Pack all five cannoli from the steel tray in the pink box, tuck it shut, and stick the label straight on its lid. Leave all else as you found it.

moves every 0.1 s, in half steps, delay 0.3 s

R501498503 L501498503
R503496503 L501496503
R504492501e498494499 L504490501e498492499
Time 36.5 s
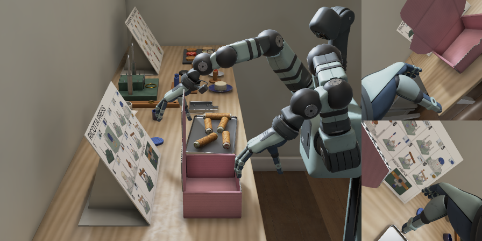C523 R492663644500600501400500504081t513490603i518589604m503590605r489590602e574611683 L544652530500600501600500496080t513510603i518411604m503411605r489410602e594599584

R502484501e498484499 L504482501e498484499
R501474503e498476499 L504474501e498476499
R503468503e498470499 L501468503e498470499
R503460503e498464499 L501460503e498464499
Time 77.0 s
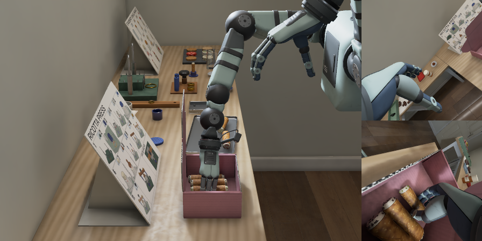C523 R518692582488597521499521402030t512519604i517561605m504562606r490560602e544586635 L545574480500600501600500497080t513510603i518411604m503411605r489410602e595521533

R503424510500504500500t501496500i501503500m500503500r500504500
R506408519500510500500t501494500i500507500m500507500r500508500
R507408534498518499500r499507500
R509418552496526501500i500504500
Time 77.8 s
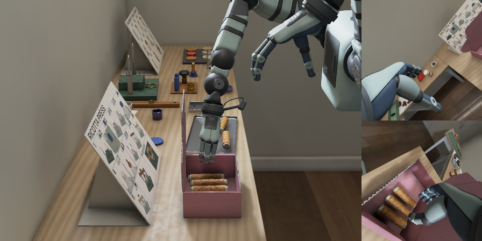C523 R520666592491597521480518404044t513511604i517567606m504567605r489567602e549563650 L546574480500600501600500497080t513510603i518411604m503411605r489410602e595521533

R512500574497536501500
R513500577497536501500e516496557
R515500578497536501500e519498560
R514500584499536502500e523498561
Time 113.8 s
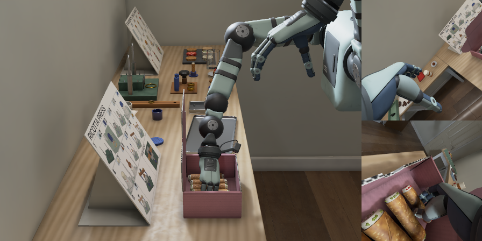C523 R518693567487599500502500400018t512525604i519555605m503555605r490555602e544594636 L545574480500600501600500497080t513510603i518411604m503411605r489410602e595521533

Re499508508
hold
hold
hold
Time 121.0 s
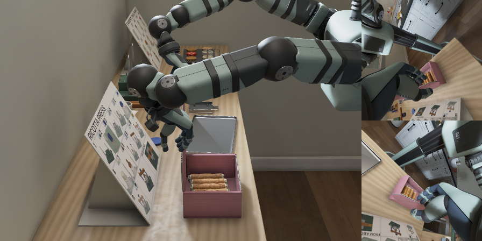C523 R497632619478595478590512458024t512521604i518558605m503558605r490558602e550560658 L494632525479595524407489464023t513478605i518442605m503442605r490442602e549575510

hold
hold
R503498503
B500499500
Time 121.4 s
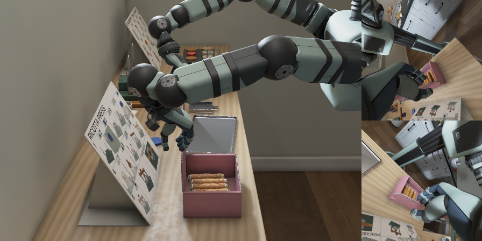C523 R497632619478595478590512458024t512521604i518558605m503558605r490558602e550561658 L494632525479595523407489464023t513478605i518442605m503442605r490442602e549574510

B496491500
B490479500
B486470500
B487471500
B492482500
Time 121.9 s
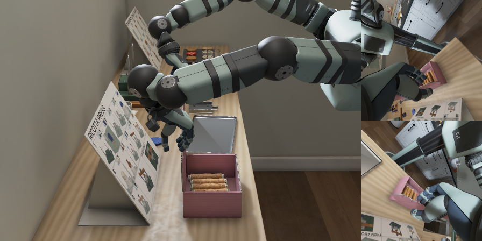C523 R498633621478595479590512458024t512521604i518558605m503558605r490558602e553560662 L495633528480595524407489464023t513478605i518442605m503442605r490442602e551574514

hold
hold
hold
hold
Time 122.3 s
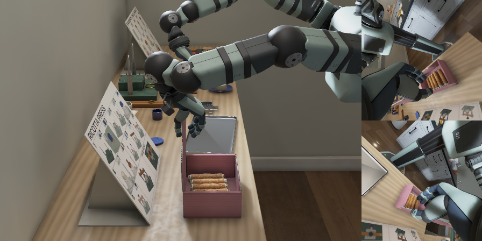C523 R504632635477595477590512458024t512521604i518558605m503558605r490558602e556561670 L502630541479595522407488464023t513478605i518442605m503442605r490442602e555574523

hold
hold
hold
hold
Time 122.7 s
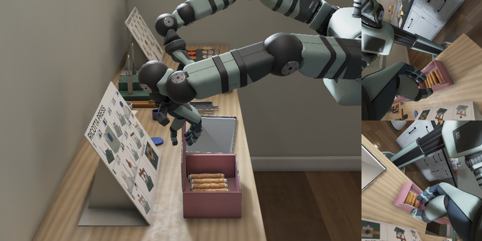C523 R502632630478595478590512458024t512521604i518558605m503558605r490558602e556560670 L499633536479595524408489464023t513478605i518442605m503442605r490442602e555574522

hold
R500502494500498500500 L501504496501502498500
R504512484498490495500 L500516500502512494500
R503526474497480490500 L499530504502522490500e476552532
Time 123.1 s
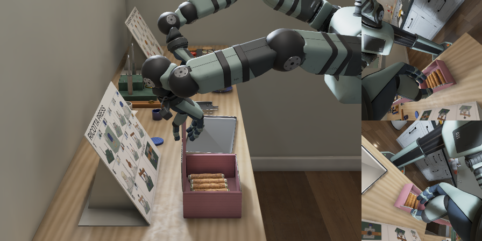C523 R503632631478595478590511458024t512521604i518558605m503558605r490558602e556561670 L500632538479595523407489464023t513478605i518442605m503442605r490442602e555574522

R499534468498476489500 L497540503502526488500e472566541
R496536464498478489500 L494542504504526489500e474568550
R500538466497482490500 L498542510503518491500e479554546
R505538470498488495500 L504536518501508496500e488540532
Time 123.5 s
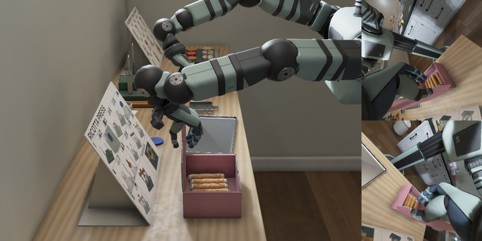C523 R503637626486596474595505470024t512521604i518558605m503558605r490558602e552570664 L499638537489596527403496477023t513478605i518442605m503442605r490442602e551584527

R508538473499494497500 L509534522
R508540477 L512534521
R509526488 L510522514
R504506499499500502500
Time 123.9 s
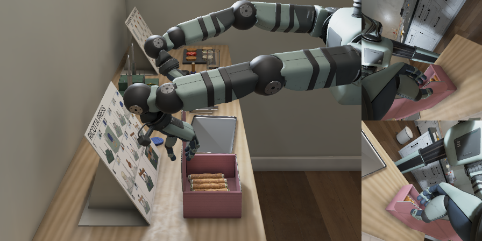C523 R502646618494596472598500479024t512521604i518558605m503558605r490558602e549584655 L498647540496595530401500485023t513478605i518442605m503442605r490442602e548592533

hold
R507498505t500501500i500499500m500498500r500499500 Lt500497500i500502500r500502500
Rt500504500i500496500m500495500r500495500 L508496503500502500500t500494500i500506500m500504501r500505500
Ri500496500m500495500 Lr500505500
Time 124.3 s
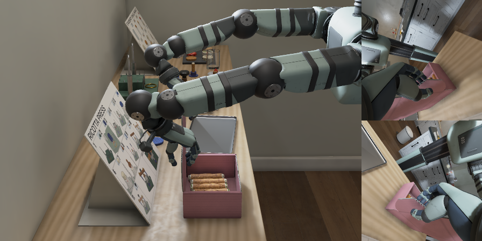C523 R502650616494596472598500479024t512521604i518558605m503558605r490558602e549588653 L498651541496595529401500485023t513478605i518442605m503442605r490442602e548593534

Rt500504500i500495500m500494500r500495500 Lt500495500i500506500m500505500r500505500
Rt500503500i500495500m500494500r500495500 Lt500495500i500506500m500506500r500505500
Rt500503500i500495500m500494500r500495500 Lt500495500i500506500m500506500r500505500
Rt500503500i500495500m500494499r500495500 Lt500495500i500506500m500506500r500505500
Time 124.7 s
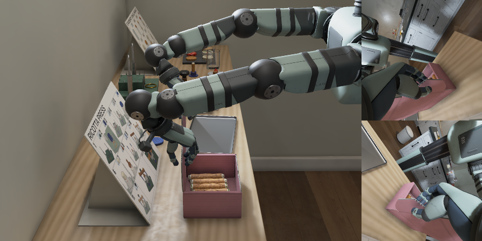C523 R502650616494596472598500479015t513525604i518553605m503552606r490553602e549588653 L498650541496595530401500486013t513473605i518448606m504446606r490448602e548594535

Rt500504500i500495500m500494499r500495500 Lt500495500i500506500m500506500r500506500
Ri500495500m500495500r500495500 Lt500499500m500506500r500500499
Rt500499500i500495500r500495500 Lt500495498i500503499m500501499r500503499
Rt500505498i500497498m500500499r500495500 Lt501487495i499505497m500502498
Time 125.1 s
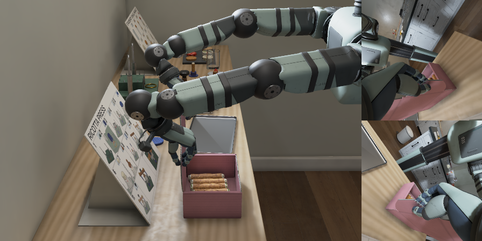C523 R502650616494596472598500479005t513528604i518547605m503544605r490547602e549588653 L498650541496595530401500486001t513468605i518455606m503453606r489452603e548594535

Rt501512496i499495497m500499498 Lt502481492i499508496m500503497r500502499
Rt502518493i499494496m500497497r500497499 Lt502482492i499509496m500504497r501503499
Rt502515495r501496498 Lt502483493i499510496m500505497
Rm501496498r501495498
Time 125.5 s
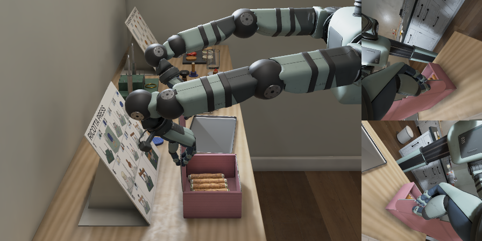C523 R502650616494596472598500479000t513529604i517542604m503543605r489543603e549588653 L498650541496595530401500486000t513467604i517456605m503454605r489453602e548594535

Ri500494498r501496498 Lm501505498
Rt501514495
hold
hold
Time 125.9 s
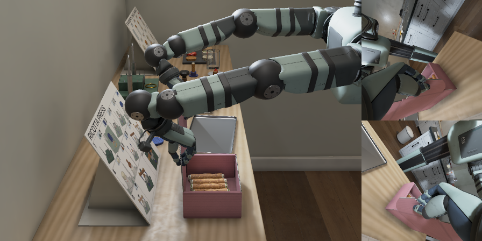C523 R502650616494596472598500480000t513531604i517542604m504543604r489543603e549588653 L498650541496595530401500486000t513466604i516456605m503454605r490454602e548594535

R507498505
R509498505
R509498505
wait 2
R513498505501516498500 L516498504498484499500
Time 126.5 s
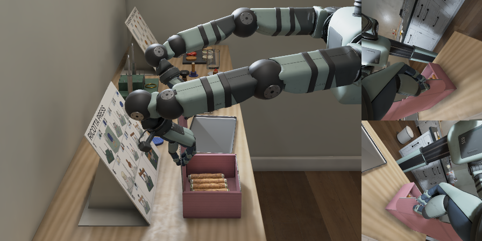C523 R502650617494596472598500480000t513531604i517542604m504543604r489543603e549587654 L498650541496595530401500486000t512466604i516456605m504454605r490453602e548594535

R519498505499532496500 L521496506497468497500
R521498506499538496500 L525496507499462497500
R519500505501538498500 L523498506499462497500m500504498r500504498
R518500502499538497500 L521498507499462496500
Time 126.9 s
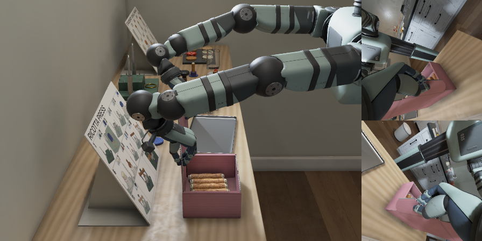C523 R504650617492596473595499469000t512531604i517541604m504543604r489543603e549582658 L500650541494596528403501475000t512467604i516457605m504454605r490453603e549589530

R517500500499538496500t503514495i500496498m500497499r501493497 L519498507499464496500
R516500497499540496500 L518498509499462497500
R517500495499540496500 L519498511499462497500
R517500495499540496500 L519498511501462496500
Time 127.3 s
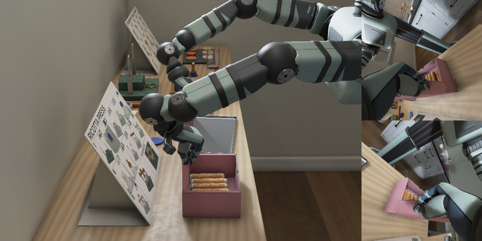C523 R507650616487596476583497444000t511530604i517541604m504543605r489545603e551574667 L503650543489596525414504449000t511467604i516458605m504454605r489452603e553580523

R517500495498538495500r502492496 L517498512501464496500t504482493i501508497
R515500493498538495500 L515498512501464496500
R512500490498540495500t504515494 L514496514501462496500
R512500490498540495500r501493496e508500531 L516498514501462496500t505482493i499506497
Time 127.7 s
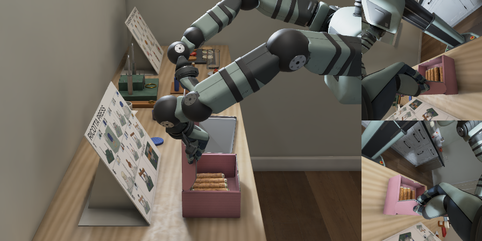C523 R510649614484596479564494423000t511530604i518541604m504543605r489545603e554569674 L506650544485596522431506427000t511467604i517458605m504454605r489451603e557571519

R512500490497538497500e507502528 L515498516501462496500
R511502487497538497500t504514495e507502522 L512498515501462496500
R509500486497538497500 L509498516503464497500e523488478
R509500486497538497500r502494497 L508498518503464497500
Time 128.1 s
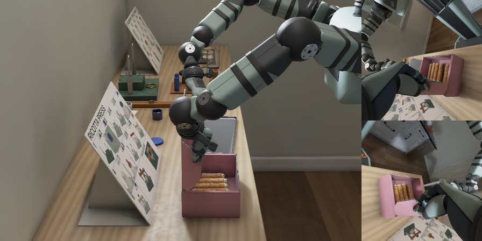C523 R512649612481597483540492409000t512530604i518541604m504543605r489545602e556567680 L509650547482597518455508411000t512467605i517458605m504454605r489451603e562565515

R507500486497538497500 L507498517503462497500
R505500485497538497500 L507498517503462497500
R505502485494538498500r501495498 L507498517503462499500
R506502483494538498500 L505498517504464499500
